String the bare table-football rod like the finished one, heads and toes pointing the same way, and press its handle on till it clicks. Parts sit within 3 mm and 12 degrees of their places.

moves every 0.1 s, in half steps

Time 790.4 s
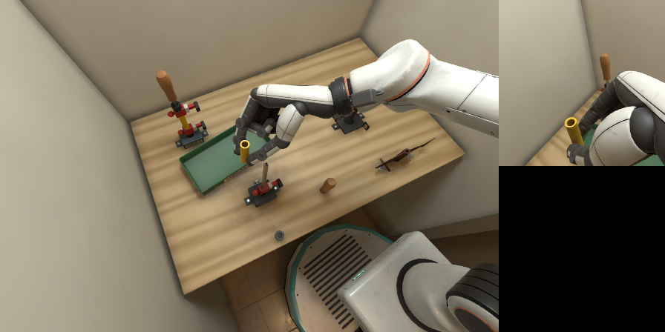C567 R498614306448568448428498570003t521548676i522582678m509563592r486559582l469559574e612544237

R584464527500502496500t501508498i501492497
R581476519498502495500t501506498i501494498m500501498r499502498
R570490510499500493500t501507498i501493498
R545500502t501509498i501492498
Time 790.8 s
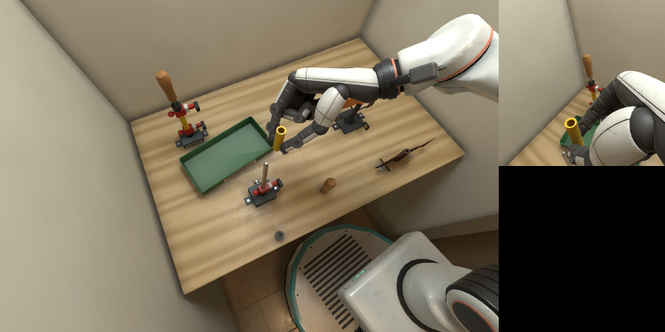C567 R514610309449569449430500571004t521548676i523582678m510564590r485561580l469559573e616544231

R518502499t501510498i501491498
R503502499i501490497
Rt501508498i501491497
Rt501505499i501493498
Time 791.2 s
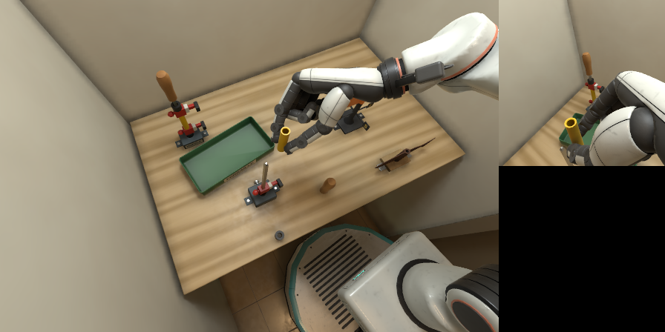C567 R515610309450569449429501571004t521548676i522582678m510564589r485561580l469559573e616544230

Rt501504499i501496499m500500501r500500501
Rt501503499i501497499m500499503r500499502l501499502
Rt500502499i500498499m500499505r500498504l501499503
R500498500m499499506r500498505l501498504
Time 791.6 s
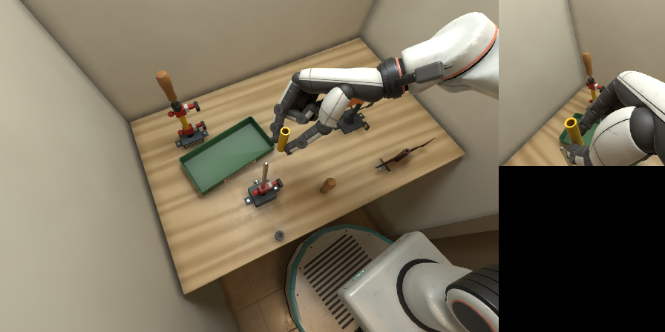C567 R515610309450569449429501570004t522547676i523583678m510563593r486560583l469558575e616544230

Rm499499505r500498505l501499504
Rt501506499i501494499r500499503
Rt501510497i501490497m500500499r500501499l501501499
R499500497t501510497i502489497m500500496r500501496l501501497
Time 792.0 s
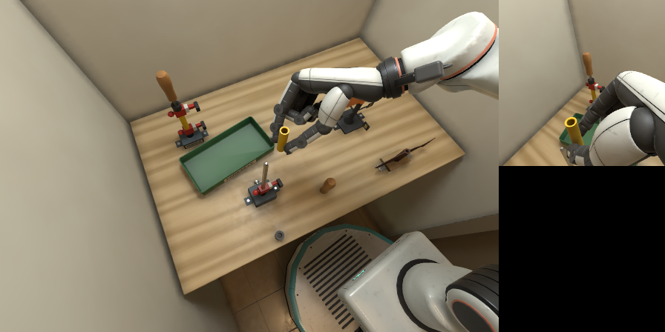C567 R515610309450569449429501570003t522548676i522582678m509562596r486559585l469558577e616544231

R488500486t501509498i502491497
R476502475t501507499i501493498m500500496r500501496l500501497
R471504470503500499500t501506499m500501497
R472504473i500495499
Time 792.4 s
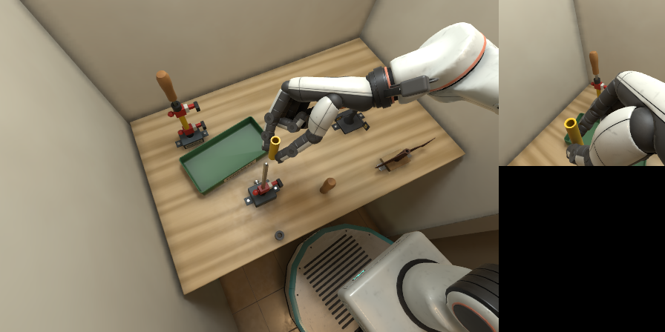C567 R510611304450570449429501570004t522548677i523582678m509563591r486560581l469559574e617544229

R480504481t500504499i500496499m500501500r500500501l501500501
R489504489i500497499m500500503r500500502l501499502
R498506495t500503499m500499505r500499504l501499503
R501508498t500502499i500497499m500499506r500499504l501498504
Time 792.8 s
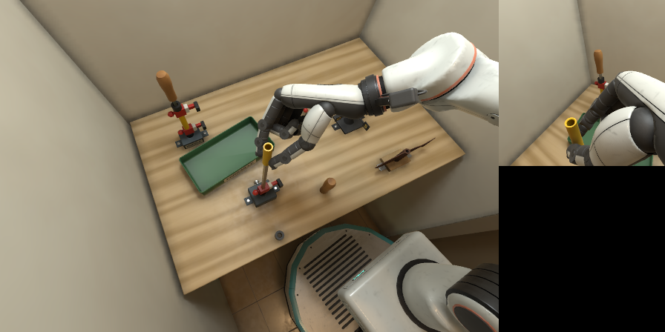C567 R508612302450570449429501570004t521548677i522583679m509563595r486559584l469558576e618544229

R503510499i500497499m500499505r500499504l501499504
R502510501m500500504r500499504l501499504
R502508501m500500503
R500510500t501506499i501495499m500500501r500500501l500500501
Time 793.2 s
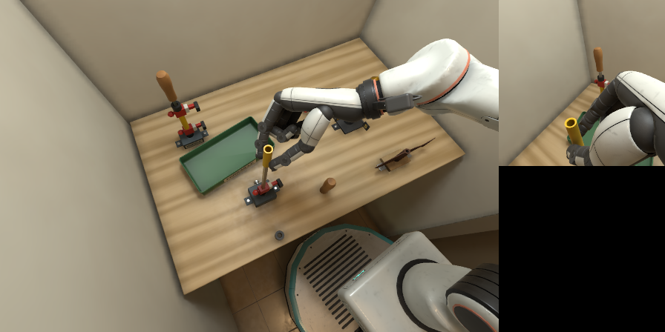C567 R508615302450570449429501570004t521547676i522583678m509562600r486558589l470556580e617544229

R501516498t501507498i501494498m500500498r500501498l500501498
R503524499m500500496r500501496l500501497
R502536501t501505499m500500496l501501497
R502546501m500500496r499500497l500501497
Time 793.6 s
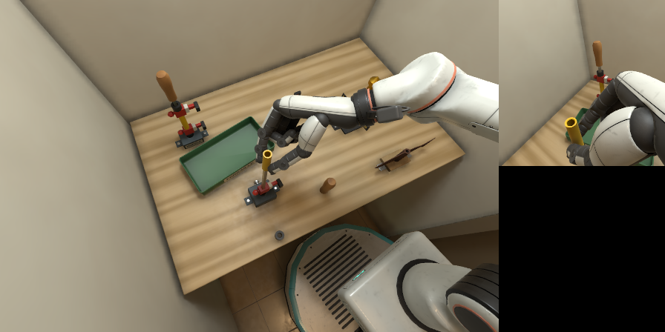C567 R508621302450570449429501570003t522548676i523582678m509562596r486559585l470558577e616544231

R500560500t501508498i501492498m500501497r499501497
R503570499m500501496r499501497l500501497
R503580499t501508498i501493498m500501496r500501497
R502584501t501506498i501494498r500501498
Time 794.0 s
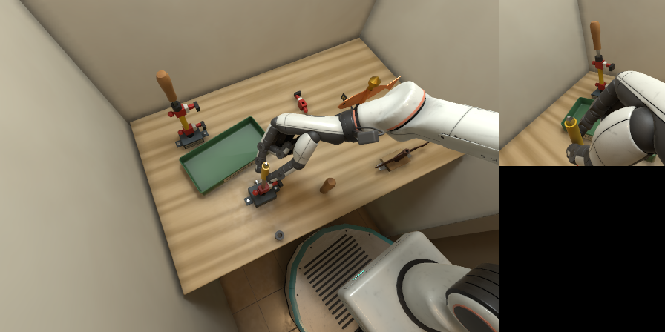C567 R508637302450570449429501570004t522548676i523582678m509564591r486560582l469559574e613543237

R500582500500502500500t500505499i500495499m500500499
R503574499t500504499i500496499m500499502r500500501l501499501
R503560499m500499504r500499503l501499502
R503550499t501504499l501499503
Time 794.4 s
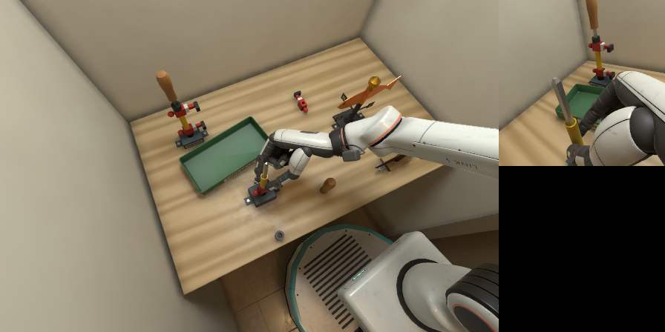C567 R508652302450570449429501571004t521548676i522583679m510563593r486559583l469558575e608544245

R502536501t501503499i501497499m500500504r500499503l501499503
R502524501m499500504r500499503l501499503
R501512498t500502500m499499504r500499503l501499503
Rt500503499i500497499m500499503r500499503
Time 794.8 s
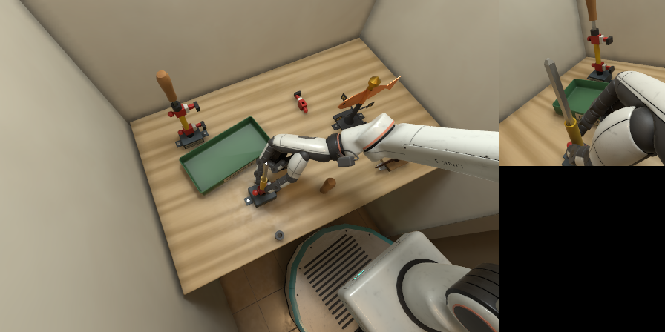C567 R508657302450570449429501571004t522547677i523583678m509562598r486558587l470556579e605545249

Rt500506499i500495499m500500501r500500501
Rm500501498r500501498l500501499
Rt500504499i500496499m500500498r500501498
R502498501t500501500i500499500m500499500r500499500l500500499
Rt500499500i500501500l500499501
R504498502t500498500i500502500
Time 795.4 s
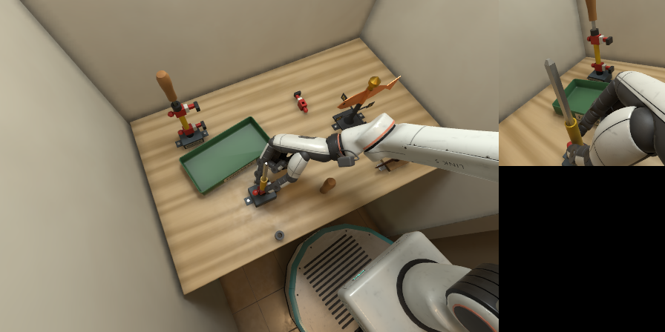C567 R508657302450570449429501571004t522547677i522583679m509561598r486558587l469557579e605545249

R506494502t500498500i500502500m500500501r500500501
R515478515t500497500i500503500
R526466531503496499500t500494500i499507500m500500501r500500501l501500501
R534470553508486497500t500489500i499512499m500500503r500500503l501500502
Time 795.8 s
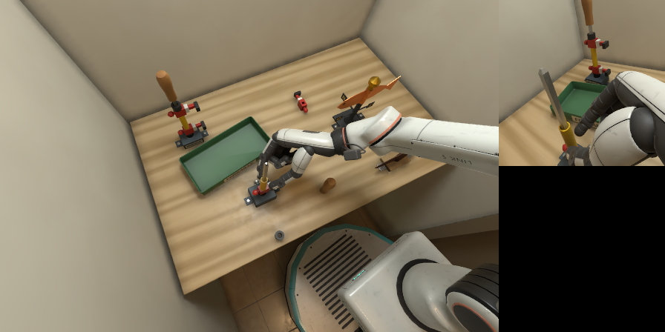C567 R510654304450570450429500571008t521544677i523585679m509562599r486558588l469556580e607545248

R536486569513474495500t500492500l501500502
R534502578514468493500m500500503r500500503l500500502
R532508579517468492500m500500503r500500503l500500503
R532510579517468492500m500500503
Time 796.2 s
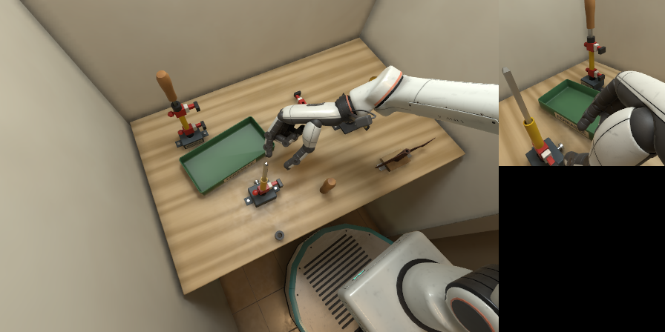C567 R519653321465578449416497553022t521536677i522596678m509561603r486557592l469556583e603548261

R533510577516466494500
R533512577516466494500r500500501
R532512579518468494500
R532510579518468494500
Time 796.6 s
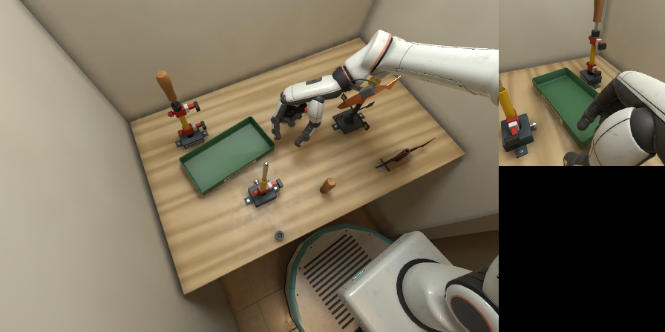C567 R526656339481586452405496530023t521535677i522597678m509561605r486557593l469556584e600556278

R533510575518468494500
R535512576517468496500
R533512575516468498500
R535514576516466498500
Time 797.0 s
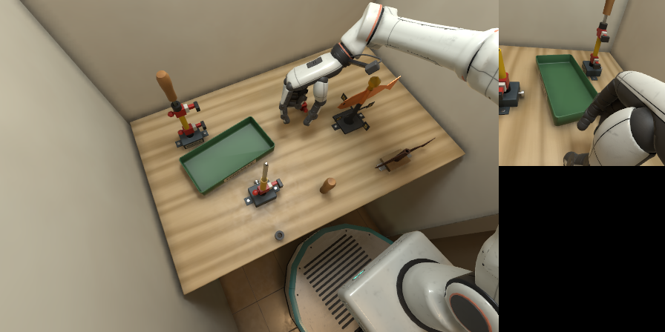C567 R534659356494592460400496505023t521535677i522597678m509561605r486557594l469556584e598566292

R535514576518466499500
R535514576518468499500
R536512574518468499500
R537514572517468501500
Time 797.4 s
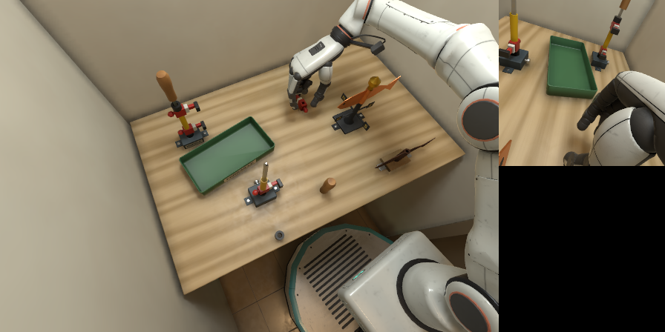C567 R542663374503596472402497479023t521535677i522597678m509561605r486557594l469556584e597581305

R536514568517470501500
R529512554515478500500
R519506536511484500500
R510502517506490501500
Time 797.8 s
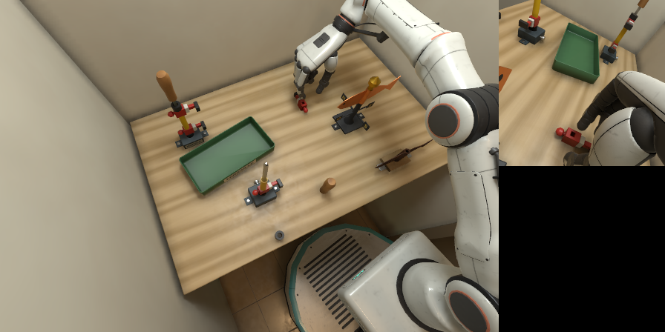C567 R549666387506598483408499462023t521535677i522597678m509561605r486557594l469556584e597596314

R503500503
hold
hold
hold
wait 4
